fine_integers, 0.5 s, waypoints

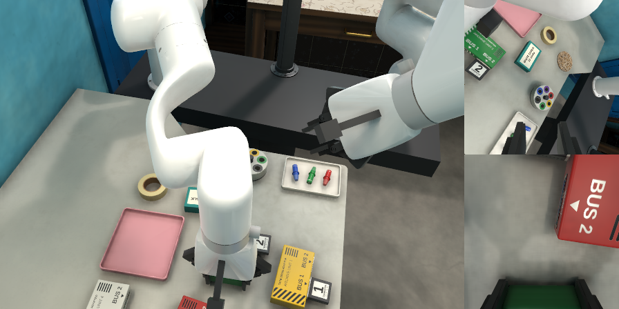R 652 46 24, 0 0 -100, 12 -99 0, 59. L 486 156 258, -14 -65 -75, -61 -54 58, 30. Camera 961 149 719, -64 -19 -75, -29 96 0
65161,4628,2422,-31332,-1852,28,5945,48596,15602,25821,22656,-8469,1368,2968

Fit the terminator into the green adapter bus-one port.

63540,3089,9422,-28907,-1152,33,4961,48702,13545,24321,22934,-5275,835,2967
